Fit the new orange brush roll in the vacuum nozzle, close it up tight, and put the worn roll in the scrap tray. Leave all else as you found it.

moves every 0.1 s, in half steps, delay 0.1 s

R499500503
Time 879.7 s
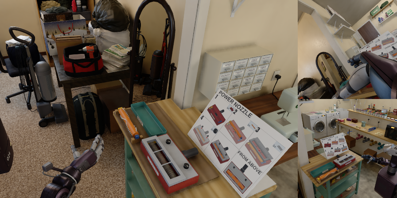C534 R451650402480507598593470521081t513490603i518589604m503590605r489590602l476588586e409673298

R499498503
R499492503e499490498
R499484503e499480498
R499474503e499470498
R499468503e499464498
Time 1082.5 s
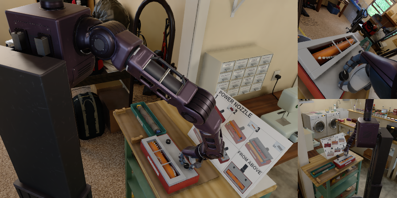C534 R550695418501600501431500572031t513518604i520561605m505561605r492534556l482533550e538594386

R499498503498378501500
R499498503497378499500l501500500
R497498503497380499500
R497498503498378501500
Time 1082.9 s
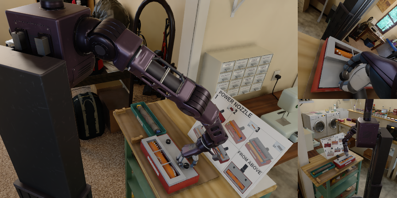C534 R550696417500600500400500499031t513518604i520561605m505561605r492534556l482533550e539599399

R497498503498380501500
R497500503500378500500
R499500503500380500500
R499498503500378500500
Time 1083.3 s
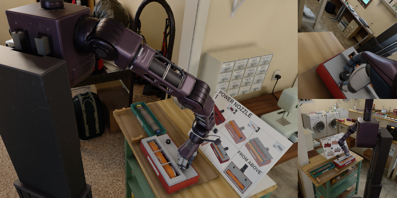C534 R550696417500600500432500427030t513518604i520561605m505561605r492534556l482533550e540598407

R499498503499380498500
R498498501499380498500
R496500501500380500500
R497498503500392500500
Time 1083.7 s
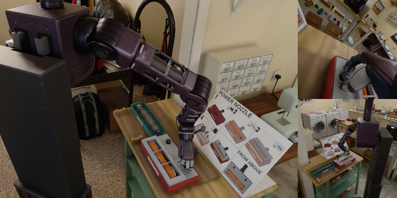C534 R550695417500600500508500400031t513518604i520561605m505561605r492534556l482533550e542596408

R498500501500406500500
R498500501499436498500
hold
R498498501502492499500
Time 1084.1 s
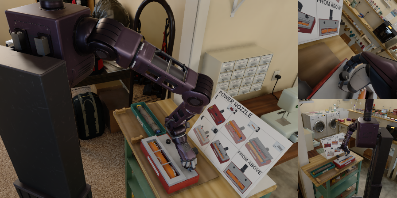C534 R550695418500600500560500420031t513518604i520561605m505561605r492534556l482533550e543594406

hold
hold
R498500501500502500500t500504500i500496500m500496500
R498500501500504500500
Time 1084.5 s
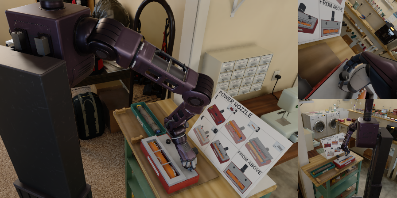C534 R550695418500600500561500421031t513518604i520561605m505561605r492534556l482533550e543594405

Rt500504500i500496500m500496500
R498498501500504500500t500504500i500495500m500496500
R498498501499506498500m500496500
R498498501499510498500t500499500i499500500m499500500
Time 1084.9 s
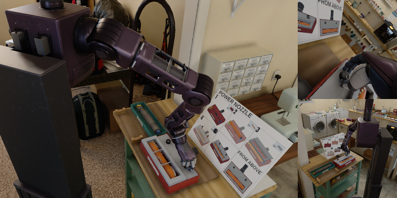C534 R550695418500600500559501419021t513522604i520555605m505556605r492534556l482533550e543594405

R498500501500524500500t502519493i498492497m499492496r500500499l500500499
R498500501500540500500t505536482i497482493m499483492r500500497l500500498
R500498500500568500500t507545471i497476489m499478488
R499498498498594501500i497476489m500478488l501500498
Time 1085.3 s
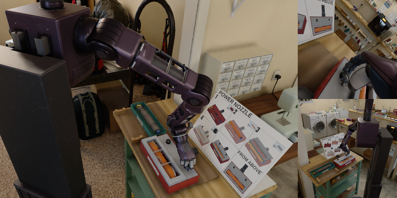C534 R550696418500600500542500409016t513525603i519554605m504554604r492534554l482533548e543594406

R499498498500608500500i497476489m499477488r500500498l501500498
R497498499500612500500t507540475i497479490m499479489r500500498
R497498499500612500500t506535481i498482493m500483492r500500498l500500498
R497498499500612500500t505529487i497486495m500486494r500500498l500500498
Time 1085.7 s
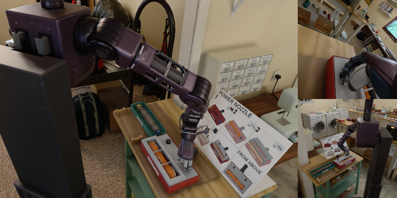C534 R550696418500600500471500404015t512526603i521553605m505554604r492534552l483533546e541596408

R497498499500610500500t504521492i496491497m500490496r500500498
R497498499500610500500t504515495i497493498m500493497r500500498l500500498
R496498500500612500500t504511497i498494498m500495498r500501498
R496498501499610498500t503510498i499495499l500501499
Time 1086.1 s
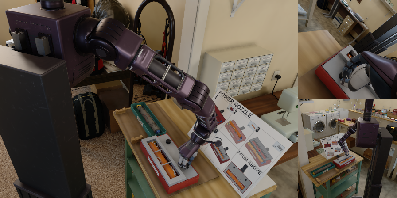C534 R550696418499600500413499451017t512525604i520554605m505554605r492534549l482533544e540599406

R498498501499610498500t503514496i499493498m500494498r500501499
R498498501502610499500t503521493i498490497m499491497r500501499
R498498501502610499500t503525490i498488495m499489495l500501500
R498498501502610499500t503526489i497487495m500488495
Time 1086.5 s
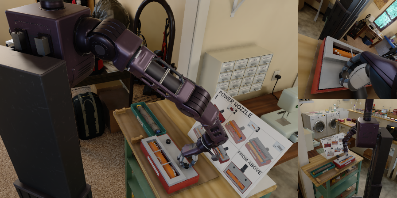C534 R550696418500600500403500525017t513525604i520554605m505554605r492535548l482534543e539599399

R496498501500610500500t503525490m500489495r499501499l500501499
R496498501500612500500t503526489i498486495m500488495
R497498503502610499500i498486495
R497498503502610499500
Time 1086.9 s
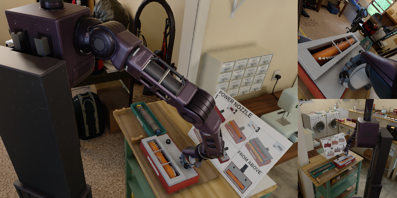C534 R550696417500600500446500584016t513525604i520554605m505554605r491536547l482535542e538595385

R498498505502612499500t502523491i497488496m500490496
R498498505500610500500t502522491i498489496m500491496
R498498505500602500500t502521493i498490497m500492497
R497498503500594500500t502519493i498491497m500493497
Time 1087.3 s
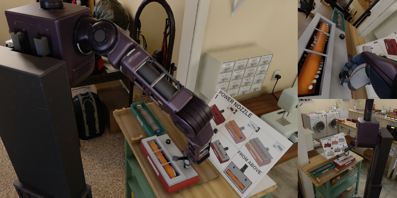C534 R550696418500600500519500598016t513525604i520553605m505553605r491536547l482535542e532592372

R499498503502584499500t502518494i498492498
R499498503501572497500t503517494m500493497
R501498502499558498500
R501498502499544498500t504516495
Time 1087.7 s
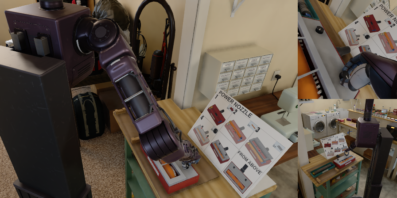C534 R550695418499600500567500574017t511525604i520554605m505555605r491536547l482535542e511604360

R501498502499526498500
R501498502499512498500
Rt505516495
hold
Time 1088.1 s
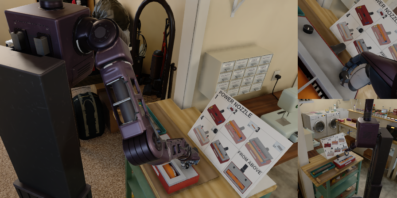C534 R550695418500600500578500562017t511525604i520554605m505554605r491536547l482535542e501610360

hold
Rt506518494i498491497e512494497
Re529482497
Re544472498
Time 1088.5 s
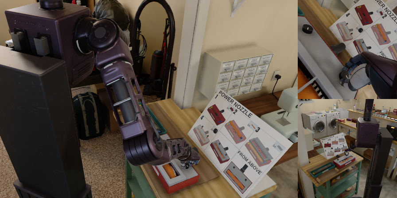C534 R550695418500600500578500562017t511525604i520554605m505554605r491536547l482535542e501610360

Re549468500
Re551468504
Re552468507
Re554468511
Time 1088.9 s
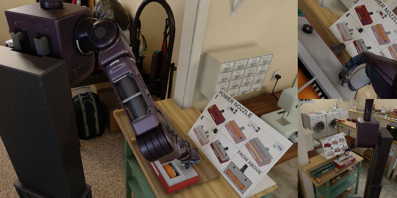C534 R550695417500600500578500562017t512525604i520554605m505554605r491536547l482535542e509605360

Re553468515
Re555468519
Re555468526
R499498503t507519493e557468529
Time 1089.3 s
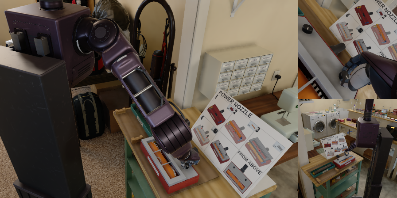C534 R550696418500600500578500562017t512524604i520554605m505554605r491536547l482535542e519600362

Rt506517494e554470534
Rt503508498i499496499m500497499e538478526
Rt500499500i500501500m500501500
Rt500498500i500503500m500503500
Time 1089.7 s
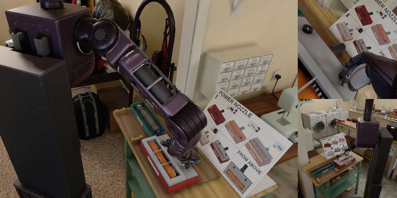C534 R550695418500600500578500562018t511523604i520554605m505554605r491536547l482535542e528595368

Rt500496500i500505500m500505500
Rt501488500i500514500m500513500r500500501l500499501
R498498501t501480500i500520500m500519501r500498505l500498504
R496474500502500499500t501484500i500516500r500499504l500499503
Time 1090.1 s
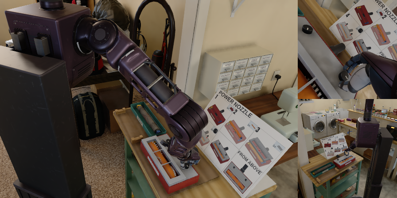C534 R550695418500600500578500562035t512515604i520563606m505563605r491536547l481535543e528594368

R493442498503500497500t501491500m500509500l501499505e532444498
R471426498508498488500r501498503e525438488
R448428499515498479500r501498503l501499503e500460474
R430440497523498472500l500499502e467492455
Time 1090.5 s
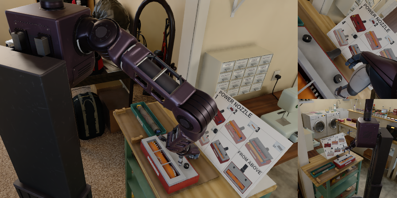C534 R547685417505600504578494563060t513503605i520576605m505575605r492533552l482533548e532586367

R426446497526498468500l500500501e450510449
R423452496528500467500r500501501l500500501
R423454496528500467500
R426454497528500467500
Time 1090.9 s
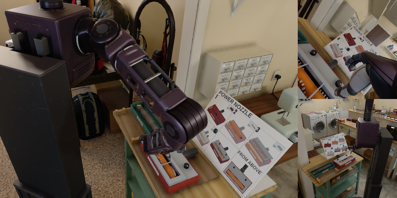C534 R534674417525595520573467560060t513503605i520576605m505576605r492533554l482533550e524586358

R426454497526498468500r499500501
R433460499525498471500
R442468501520498475500r500500501
R464480501513500484500
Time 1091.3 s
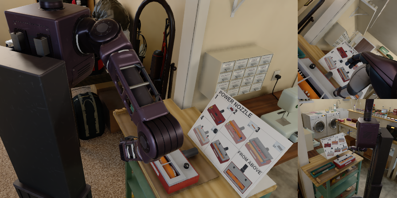C534 R522665416543583536564444553060t513503605i520576605m505576605r491533555l482533550e510591350

R482492503
hold
hold
hold
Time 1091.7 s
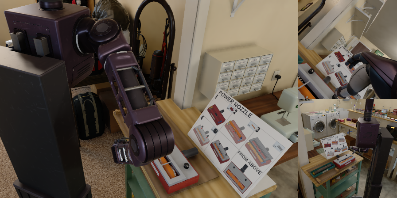C534 R518663416547579539561439550060t513503605i520576605m505576605r492533556l482533550e505593349

hold
hold
R500500504
hold
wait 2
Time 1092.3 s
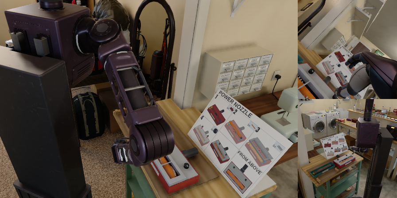C534 R518663417547579539561439550060t513503605i520576605m505576605r492533556l482533550e505593349

hold
hold
hold
hold
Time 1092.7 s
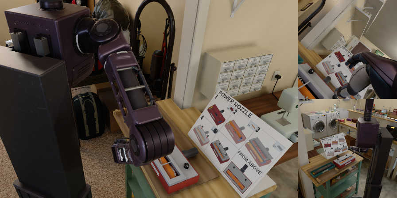C534 R518663417547579539561439550060t513503605i520576605m505576605r492533556l482533550e505593349

hold
hold
hold
hold
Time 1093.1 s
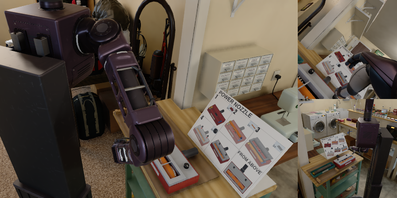C534 R518663417547579539561439550060t513503605i520576605m505576605r492533556l482533550e505593349

done
